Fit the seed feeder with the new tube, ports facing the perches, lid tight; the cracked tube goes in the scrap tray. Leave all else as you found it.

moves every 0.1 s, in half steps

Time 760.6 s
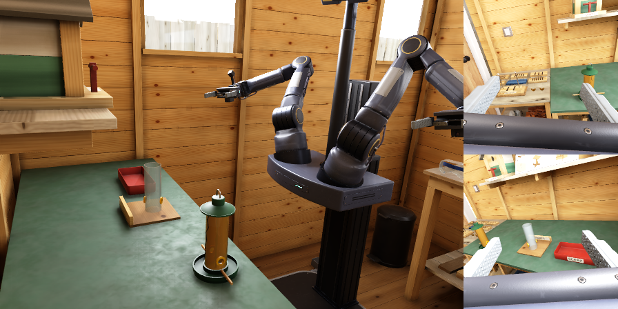C516 R485547657443508418419512557110e589512694 L627535462415507448450522584110e653492555

R499500498 L499500498
B502503500
B508509500
B517519500
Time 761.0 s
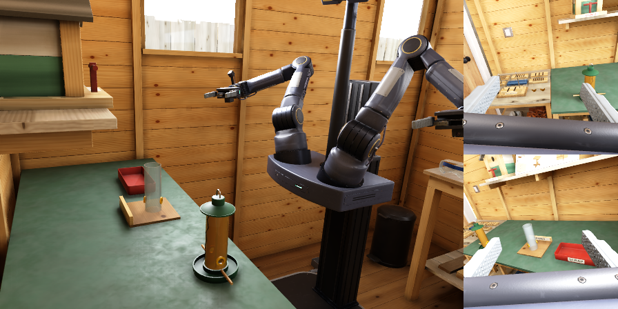C516 R485547655443507418419512557110e589512693 L627535460415507448450523584110e653492554

B526529500
B533538501
B538543501
B542548501
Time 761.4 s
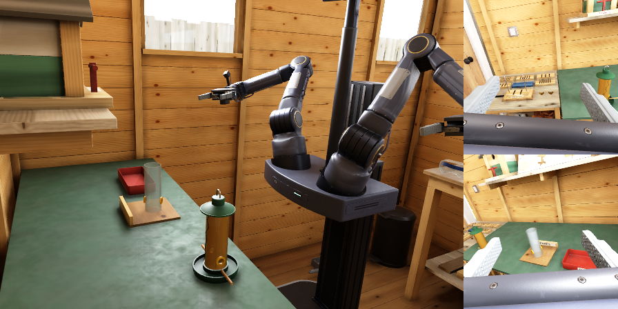C516 R480547636444508418419512557110e584512674 L622535442415507448450522584110e648492535

B544550500
B545551500
B544549500
B540545501
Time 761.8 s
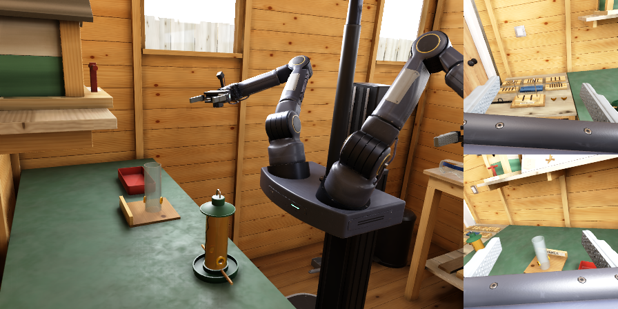C516 R472547607444508418419512557110e577512648 L615535412415507448450522584110e642492509

B534539501
B527531500
B520523500
B510512500
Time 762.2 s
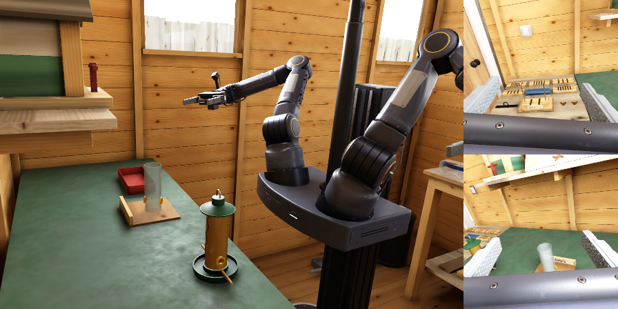C516 R468547591444508418419512557110e573512630 L611535396415507448450522584110e638492492

hold
hold
hold
hold
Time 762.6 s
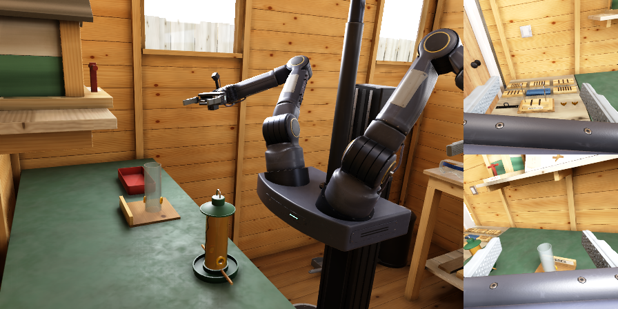C516 R469547592444507418419512557110e573512629 L611535397415507448450522584110e637492491

hold
hold
hold
R497502492503500498500 L494502501493502493465
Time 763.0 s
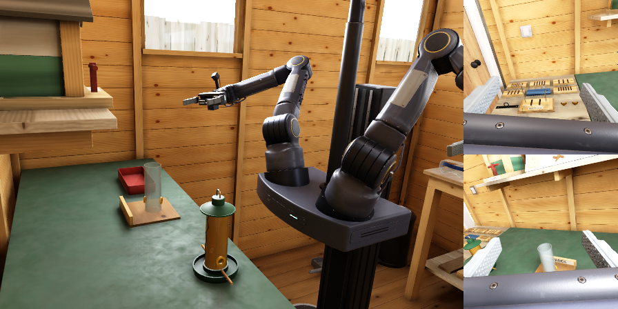C516 R469547591444508418419512557110e573512629 L611535397415507448450523584110e637492490

R495504484508500497500 L484504505483502485500
R493506469513498494500 L471510511470506471500
R490510457521496492500 L458514517456508457500
R487514445528496488500 L447518521441512443500
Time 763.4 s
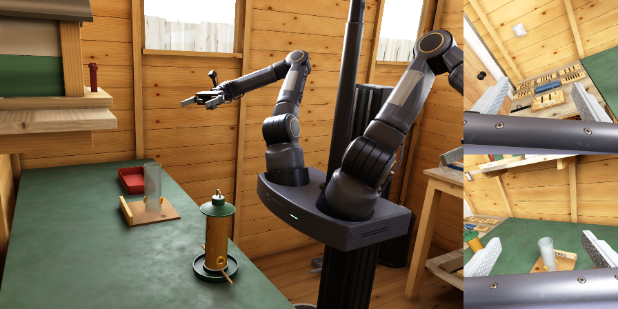C516 R467549585446520418418510557110e570507625 L605537399415514449463553576078e637493495

R484516440529496486500 L442522524434516435500
R485518434532496487500 L439522526429522431500
R485518434534496486500 L439522526428526430500
R489520434534494486500 L437522528429530431500
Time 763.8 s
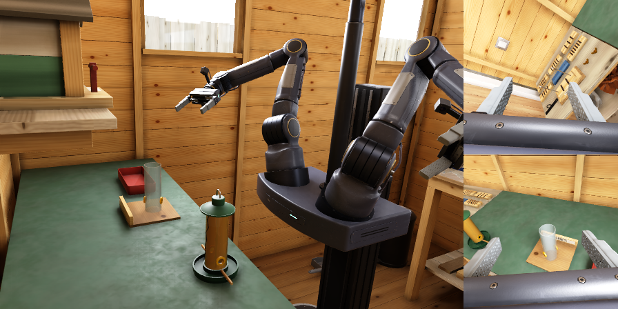C516 R464552572451543424417505556110e565497615 L592542405418529451509591540075e637496505

R495520435531494485500 L439522526432532432500
R500522439531494485500 L439522526433536434500
R504524439531494485500 L441522527434540435500
R506526437531492485500 L441522527436542436500
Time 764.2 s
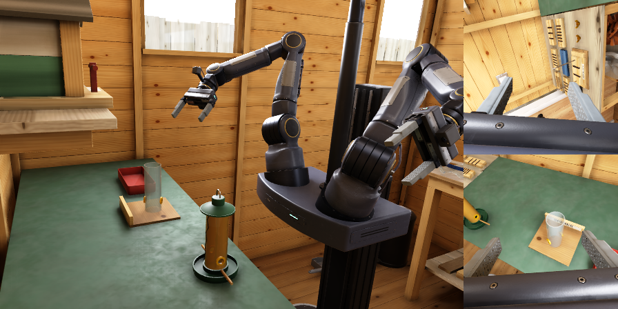C516 R464557559460564434415502553110e560491607 L580546411423544454555582486075e639500511

R509526438531492485500 L440520525438546438500
R507526439531492485500 L437520528440550438500
R509526438531492485500 L438520529440554438500
R509526438525490487500 L441522527444556441500
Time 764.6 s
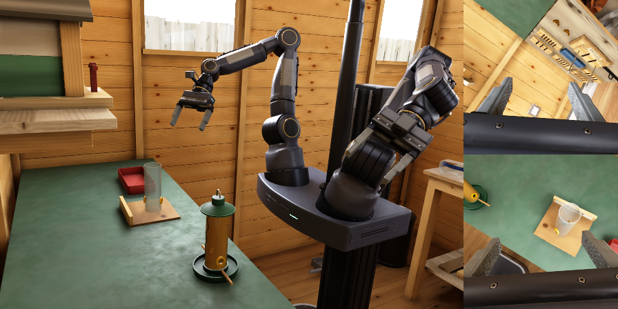C516 R465563546471581448412500548110e552487601 L567551417430558458568536436075e642502510

R510526437516488488500 L440522528444560441500
R514526435505486492500 L440522528445564442500
R516530436495484496500 L441520530449566445500
R521534435486482497500 L443518529453568447500
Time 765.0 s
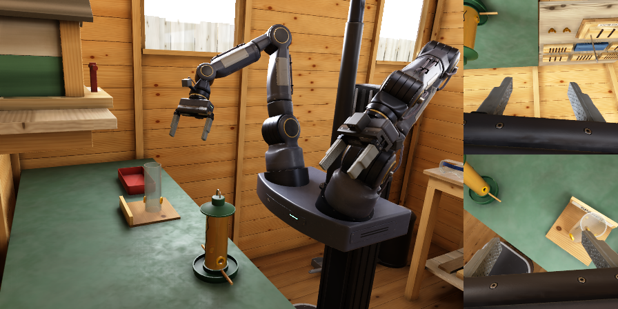C516 R468569533481583447408503538110e543486597 L555555422439570464534482408075e642498502

R524536436483480499500 L443518529454570449500
R526538436481480500500 L440520528456574448500e474466436
R526538436479482501500 L443520529458576451500
R525536437478482499500 L443520529461578453500
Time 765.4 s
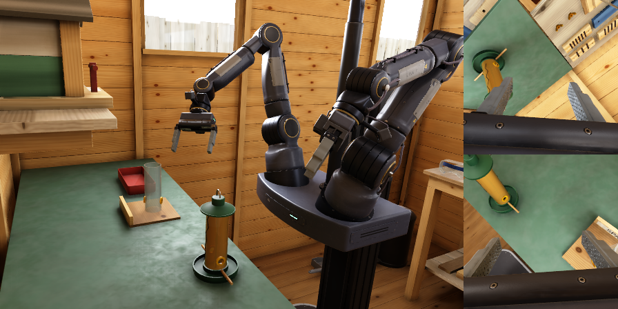C516 R472576521488576436404507526110e533485591 L544559428448579469481453414075e637492489

R526536439479482501500 L443518529464580454500
R526536439479482501500 L443518529467582455500
R526536439479482501500 L443518529469584458500
R526536436478482502500 L441520530472588459500
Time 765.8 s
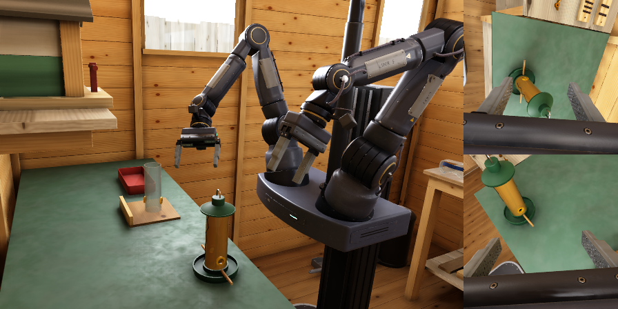C516 R478585507498565424401510511110e521487584 L531563434460589477419454463075e627487470

R527536438478482502500 L441518530473590460500
R527536438478484502500 L444518530477590463500
R528536440476484503500 L444518530481592465500
R528536440477484505500e421544457 L444518530483594466500
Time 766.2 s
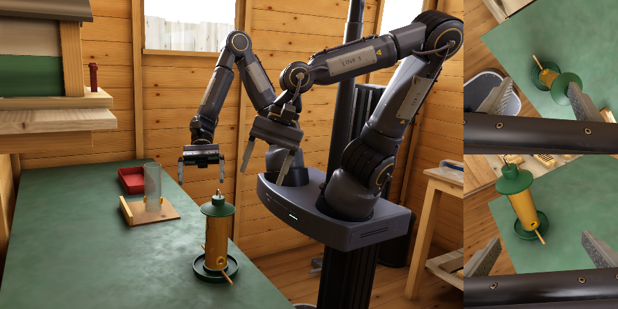C516 R483592495506554416400510499110e505493577 L520567440471594483405474520075e611485453

R527536441477484505500e424550453 L444518530487594468500
R526534439477484505500 L446518531491596470500
R523534443476486503500 L448520530492596472500e407526442
R523536443476486503500 L445524529496598474500e406534443
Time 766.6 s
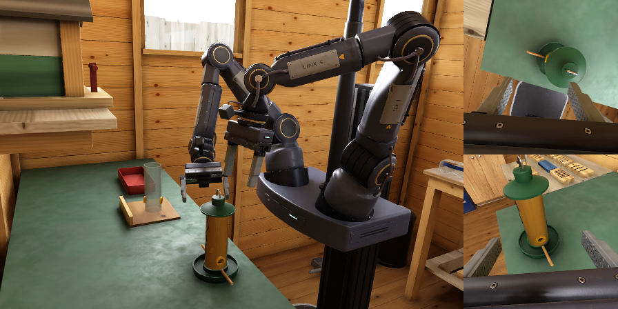C516 R488600481515538409401505486110e490505568 L507571447486599492444499583075e592488441

R521536447477488505500 L447528528500598477500
R516530457482490504500 L453526527503590479500
R511522469485492502500 L463522523504578483500
R509514480 L473518517503560489500
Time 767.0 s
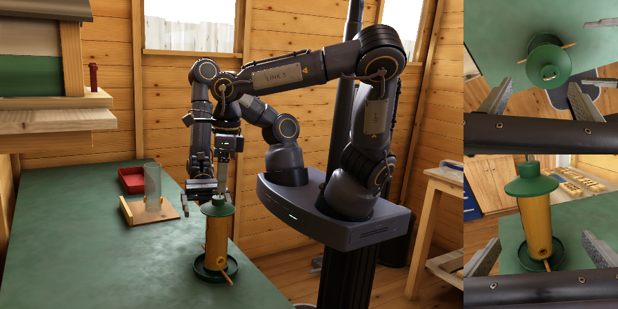C516 R491606473521527406402501478110e479518560 L497577451498600499501501600075e573497433

R506508491496498500500 L481512512503540493500
L493504507502520496500
hold
hold
hold
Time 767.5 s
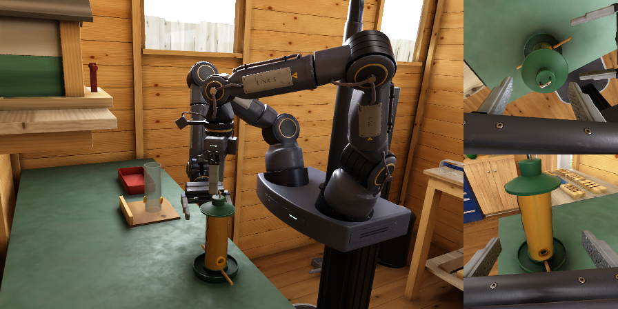C516 R491607472521526406402500478110e478520559 L496578453500600500514500599075e569500431

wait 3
R503498501 L503498501
hold
hold
R506502491500500500468 L504504502500500500475
R511508479 L506512506
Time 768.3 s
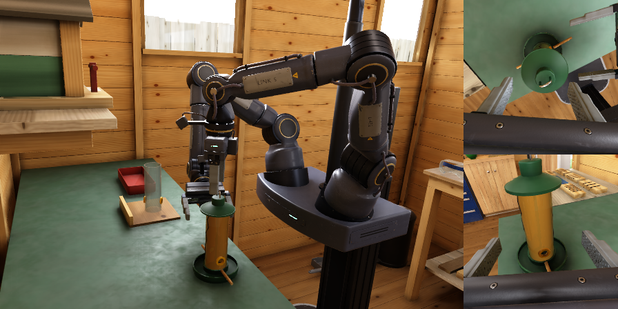C516 R492607471521526406402500478110e478521559 L496579453500600500514500599075e569500431

R515514460501498502500 L507524507498502501500
R518516446 L505532508
R521516440 L505536508
R521512440 L506534506
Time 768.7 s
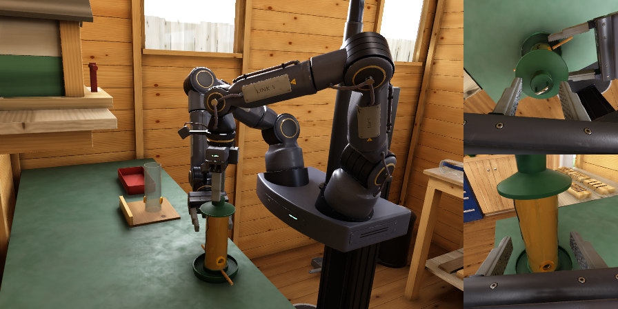C516 R495611460522526406403500477078e477525551 L497585454500600500515500599050e567501431

R518506446 L504526502
R513502457 L503518501
R510498470 L501510502
R506498482
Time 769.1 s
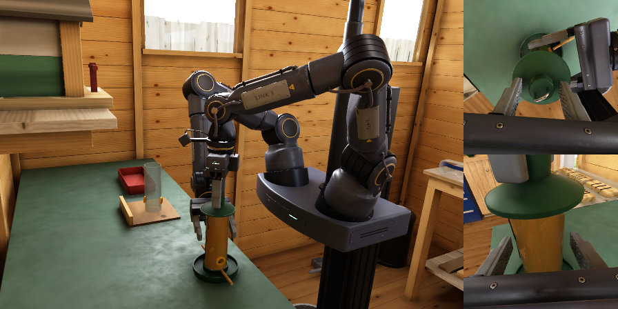C516 R497611452522526406403500477078e477528545 L497589454500600500515500599050e566502430

R505498492
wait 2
R501498502500500500475 L501498502500500500460
L501498502500500500460
L503500501500500500460
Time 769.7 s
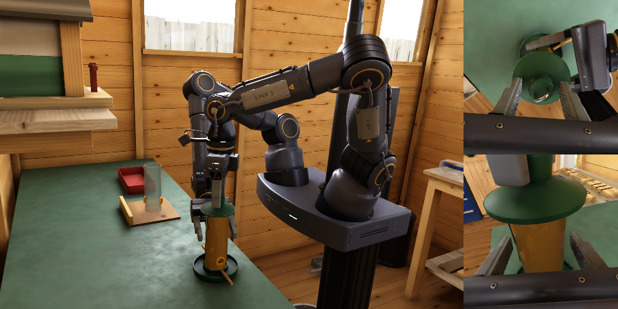C516 R498611451522526406403500477078e477528544 L497589454500600500514500599050e566502430

hold
L503498501500500500464
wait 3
R501500502500500500495 L501498502
hold
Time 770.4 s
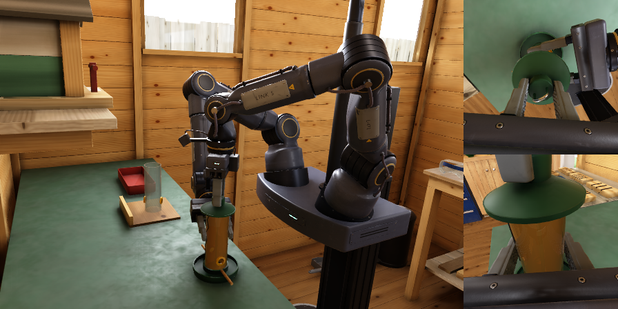C516 R498611451522526406403500477057e477528544 L497589454500600500515500599032e566502430

hold
hold
R501502502 L503498501500466500500
R501504502 L503498501500428500500
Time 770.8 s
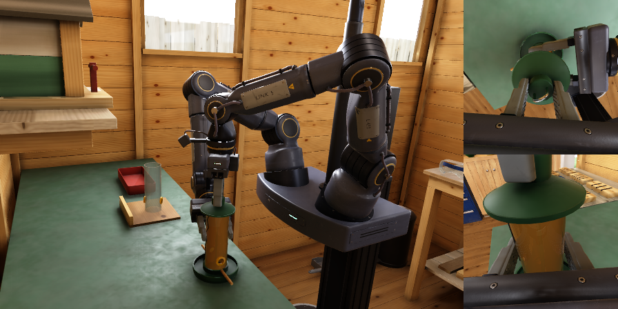C516 R498611451522526406403500477057e477528544 L497589454500600500499500600032e566501431

R501506502 L503498501500400500500
R501508502500500500500 L502498499500390500500
L502498499500384500500
L502498499500380500500
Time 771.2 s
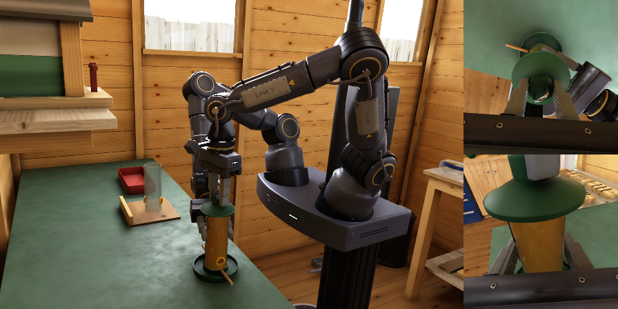C516 R498611451522525406403500477057e477528544 L497589454500600500430501571032e566498435

L502498499500382500500
L502498499500380500500
L502498499500380500500
L502498499500380500500
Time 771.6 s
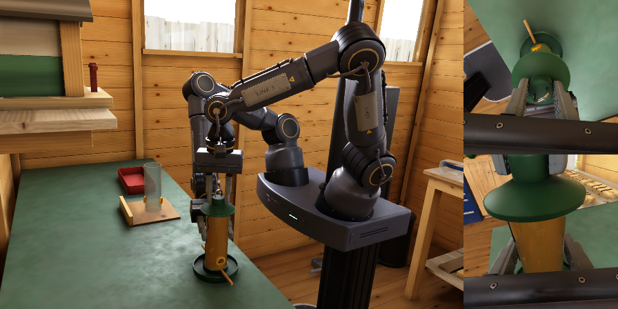C516 R498611451522525406403500477057e477528544 L497589454501600500400501495032e565495440

L502498499500380500500
L502498499498382501500
L503498501498382501500
L503498501500384500500
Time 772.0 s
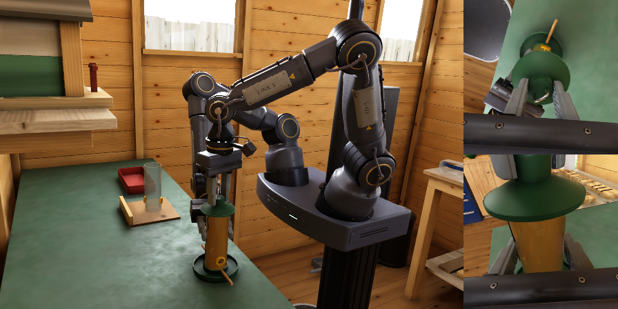C516 R498611451522525406403500477057e477528544 L497589454500600500437501423032e565493445

L503498501500380500500
L503498501500382500500
L503498501500382500500
L503498501500384500500
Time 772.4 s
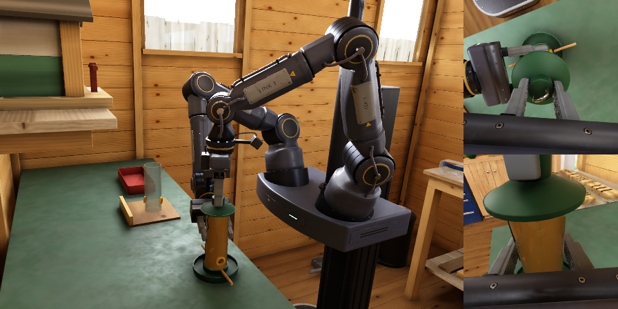C516 R498611451522525406403500477057e477528544 L497589454500600500514501401032e565491450

L503498501500382500500
L503498501500380500500
L503498501500382500500
L503498501500382500500
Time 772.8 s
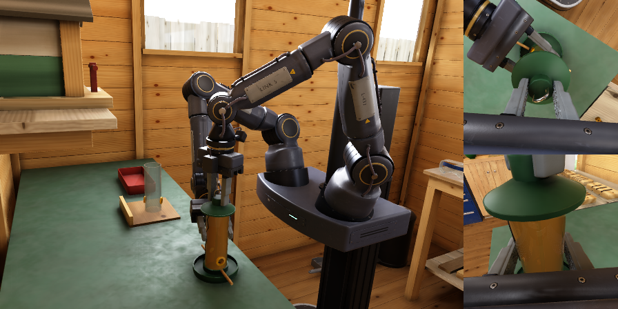C516 R498611451522525406403500477057e477528544 L497589454500600500583500444032e564489456

L503498501500380500500
L503498501500380500500
L503498501500384500500
L503498501500380500500
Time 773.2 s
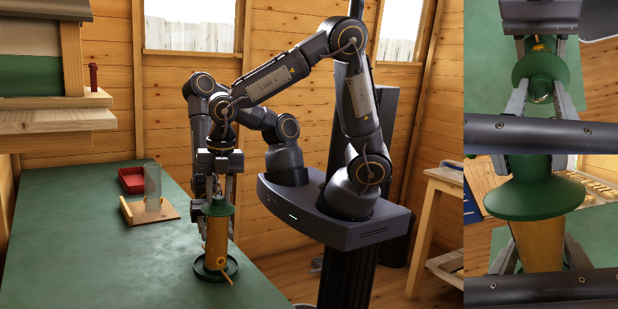C516 R498611451522525406403500477057e477529544 L497589454500600500597500525032e563488463

L503498501500380500500
L503498501500384500500
L503498501500384500500
L503498501500382500500
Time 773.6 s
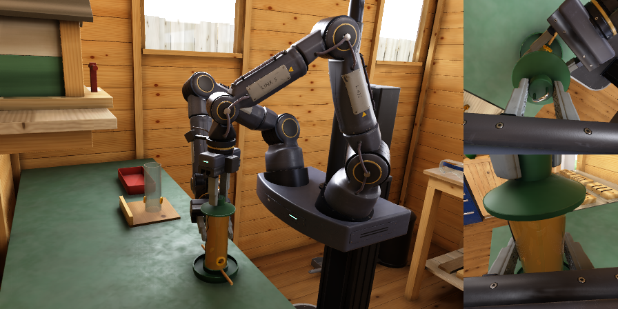C516 R498611451522525406403500477057e477529544 L497589454500600500547500588032e562488470

L503498501500390500500
L503498501500408500500
L503498501500442500500e489504528
hold
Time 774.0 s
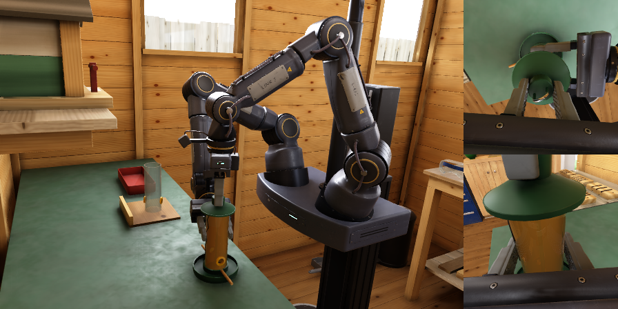C516 R498611451522525406403500477057e477529544 L497589454500600500495500600032e560488477

hold
hold
L503498501500500500511
hold
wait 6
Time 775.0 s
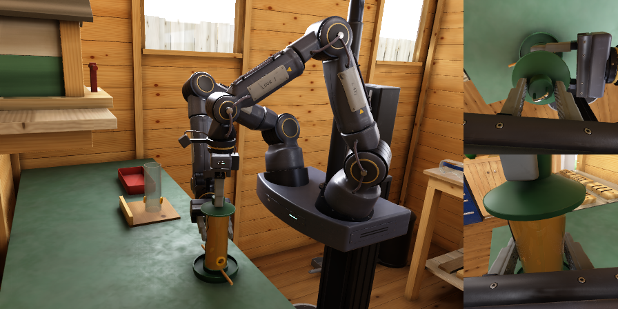C516 R498611451522525406403500477057e477529544 L497589454500600500494500600043e560488478

L500498500
hold
L502498499500518500500
L503500501500550500500
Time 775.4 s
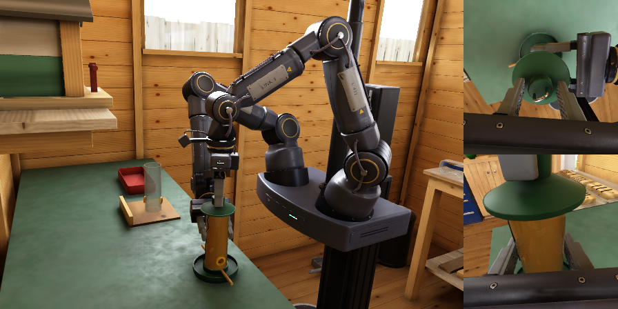C516 R498611451522525406403500477057e477529544 L497588454500600500499500600043e560488477

L503500501500580500500
L501498502500602500500
L500498500500612500500
L502498499500616500500
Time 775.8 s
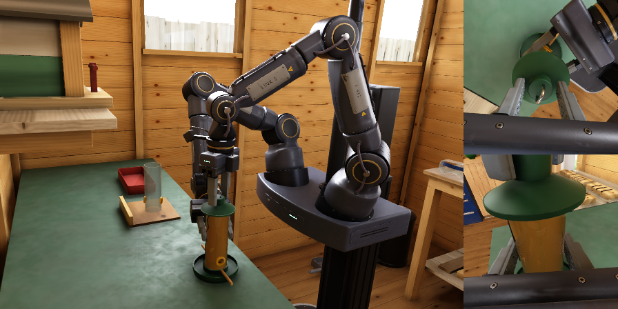C516 R498611451522525406403500477057e477529544 L497588454500600500560500580043e562488470

L502500499500616500500
L503500501500616500500
L501500502500614500500
L501498502500616500500
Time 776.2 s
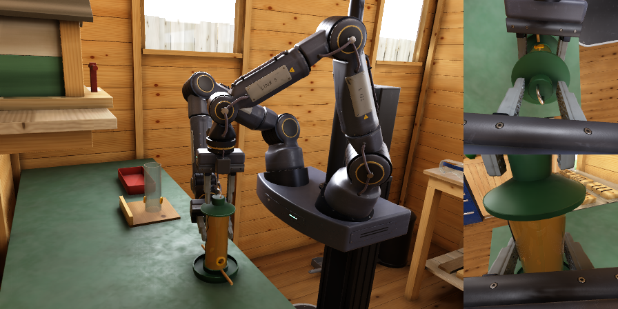C516 R498611451522525406403500477057e477529544 L497589454500600500598500521043e563488463

L501498502500614500500
L503498501500614500500
L503500501500612500500
L503500501500614500500
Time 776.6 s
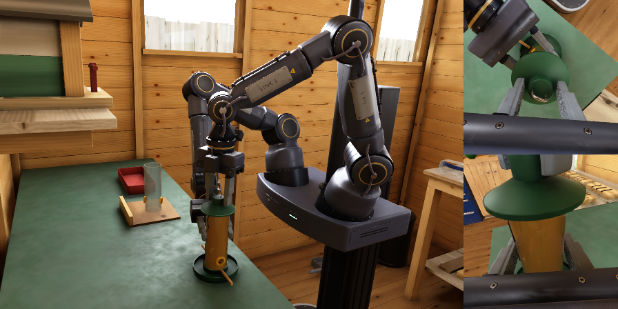C516 R498611451522525406403500477057e477529544 L497588454500600500583500445043e564489457

L502500499500616500500
L500500500500614500500
L501498502500612500500
L501498502500614500500
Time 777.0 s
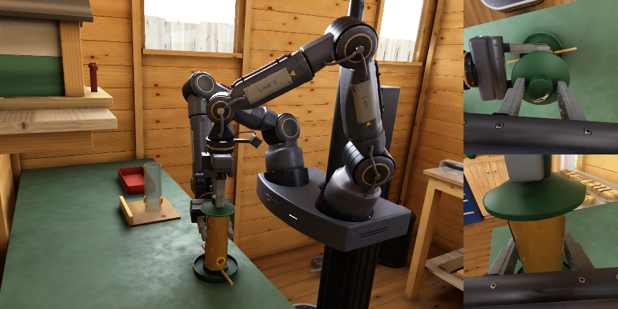C516 R498611451522525406403500477057e477529544 L497589454500600500507500400043e565491451

L503498501500614500500
L503500501500614500500
L503500501500614500500
L501500502500616500500
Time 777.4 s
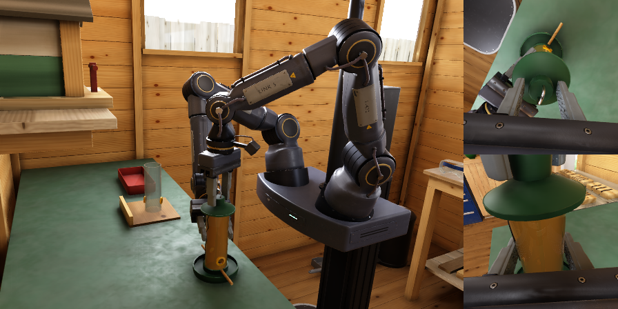C516 R498611451522525406403500477057e477528544 L497589454500600501440501420043e565493446

L500500500500614500500
L500500500498616501500
L503500501500616500500
L504498502500614500500
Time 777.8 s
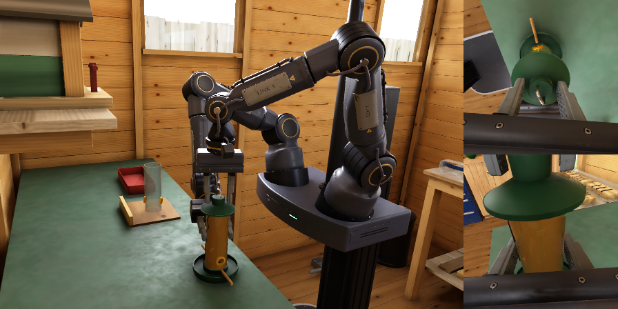C516 R498611451522525406403500477057e477528544 L497589454500600500401500488043e566495441

L501498502500614500500
L500500500500614500500
L500500500500616500500
L501500502500616500500
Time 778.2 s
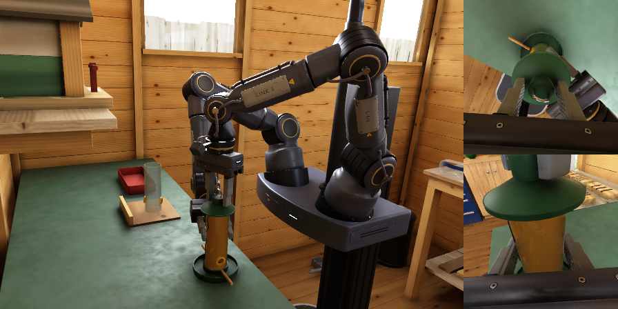C516 R498611451522525406403500477057e477528544 L497589454501600500429501571043e566498436

L503500501500610500500
L503500501500600500500
L503498501501572502500
L501498502501536502500
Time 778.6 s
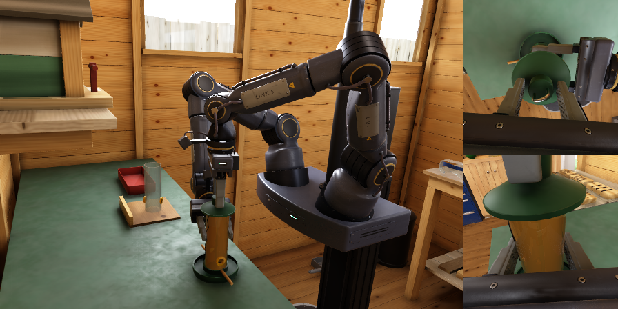C516 R498611451522525406403500477057e477528544 L497589454500600500490500599043e566500432

hold
L500498500500500500500
L501498502500500500460
L501500502500500500460
L501500502500500500460
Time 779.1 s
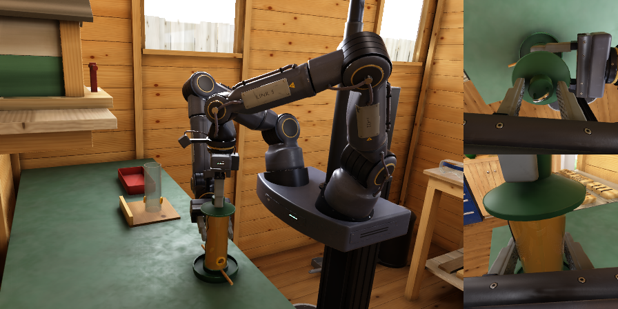C516 R498611451522525406403500477057e477528544 L497589454500600500494500600043e566501432

hold
L503498501500500500462
hold
L503498501500480500500
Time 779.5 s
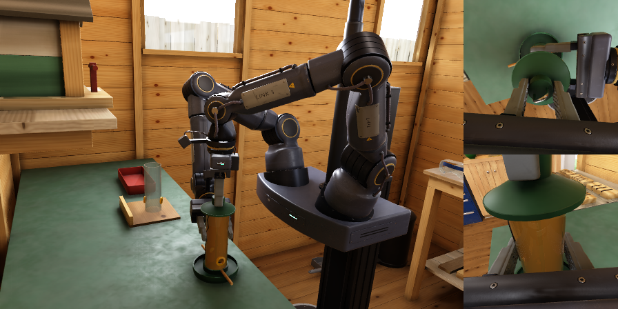C516 R498611451522525406403500477057e477528544 L497589454500600500494500600032e566501432

L503498501500448500500
L503498501500416500500
L503498501500394500500
L503498501500386500500
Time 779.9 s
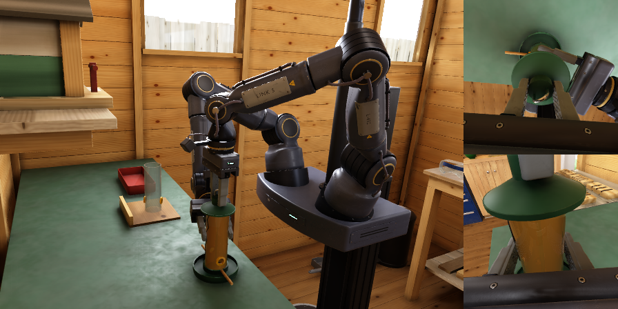C516 R498611451522525406403500477057e477528544 L497589454500600500445500584032e566498435

L503498501500382500500
L503498501500380500500
L503498501500382500500
L503498501500380500500
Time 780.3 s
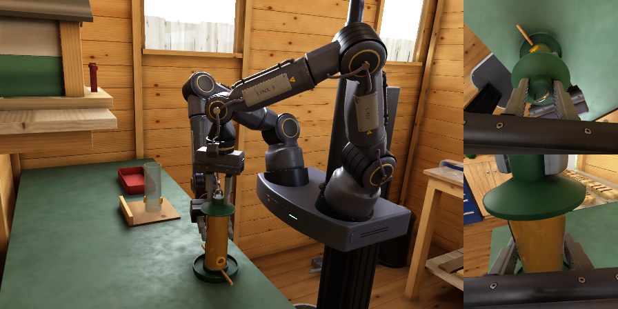C516 R498611451522525406403500477057e477528544 L497589454500600500401500516032e566495440

L503498501500382500500
L503498501500382500500
L503498501500382500500
L503498501500382500500
